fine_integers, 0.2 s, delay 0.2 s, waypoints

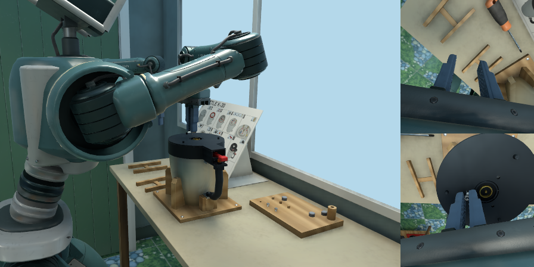R 368 65 1011, 0 1 -100, 26 -97 -1, 8. L 347 334 986, 0 1 -100, 59 -81 0, 34. Base. Camera -63 -829 1207, 45 87 -21, 89 -46 1
36794,6454,101051,-31090,-4108,-19,769,34733,33424,98619,-29818,-9705,-40,3446,0,0,0

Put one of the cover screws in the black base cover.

36778,6483,100056,-31161,-4275,-42,45,34686,33355,98712,-29777,-9804,-30,3371,-52,-33,0
